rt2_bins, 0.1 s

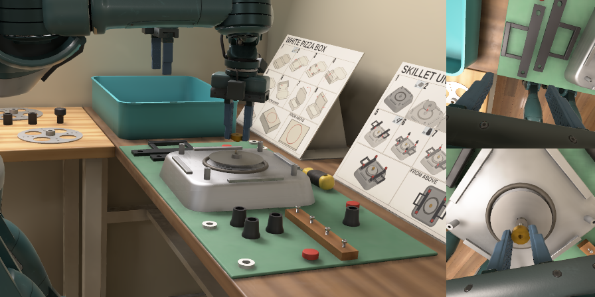R 477 -3 920, 0 0 -100, 81 -59 0, 26. L 401 297 1012, 1 -1 -100, 0 -100 1, 80. Base. Camera -54 -1245 1241, 36 90 -25, 93 -36 6

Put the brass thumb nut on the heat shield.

0 128 128 123 128 128 128 255 128 128 128 128 128 128 70 128 128 128
